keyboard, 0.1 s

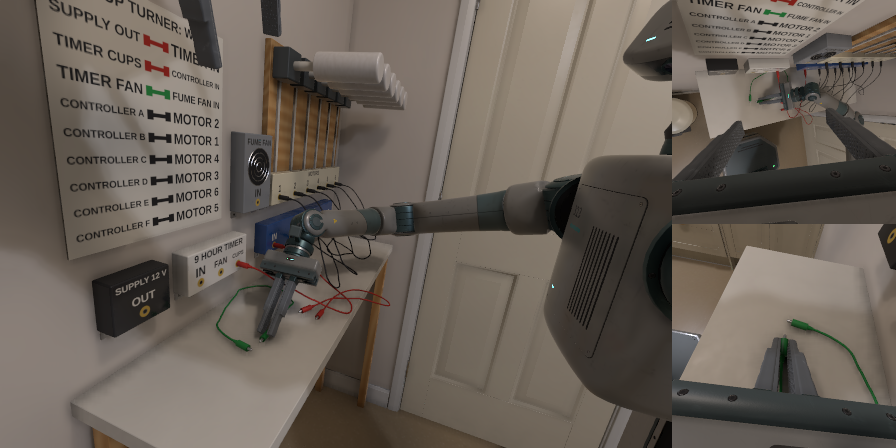R -103 384 557, -21 70 -68, -96 0 30, 11. L -123 -111 414, 0 85 52, 29 -50 81, 128. Base. Camera 403, 3 25 97, 99 -10 0

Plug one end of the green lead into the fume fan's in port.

R> r14 e1 x11
